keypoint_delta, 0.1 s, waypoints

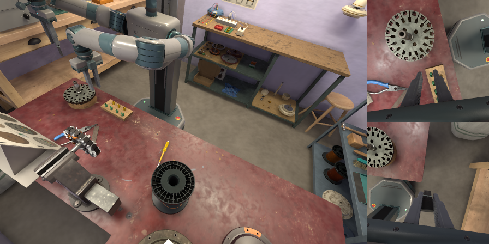R -669 518 971, 0 100 0, -89 0 46, 25. L -392 606 724, 0 100 -1, 58 1 81, 28. Base. Camera 747, 10 75 65, 99 -13 0

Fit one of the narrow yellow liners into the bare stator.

R500500500491500505508500496 L622544470497500496506501506 B500500500
